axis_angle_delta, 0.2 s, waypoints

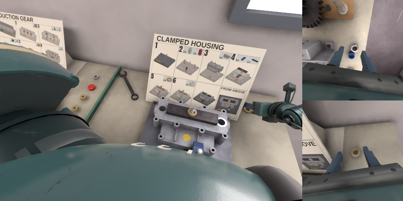R 650 -72 914, 59 39 -71, 55 -84 0, 58. L -28 711 905, 0 -2 -100, -98 -21 0, 48. Base. Head 38 52. Camera 88 47 1420, 49 38 -79, 62 -79 0

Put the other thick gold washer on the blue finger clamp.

right position: 0.0 0.0 0.0; rotation: -0.06 -0.37 -0.93 0.3
left position: -0.4 0.1 -0.2; rotation: 0.71 0.21 -0.67 0.5
base: 0.0 0.0 0.0
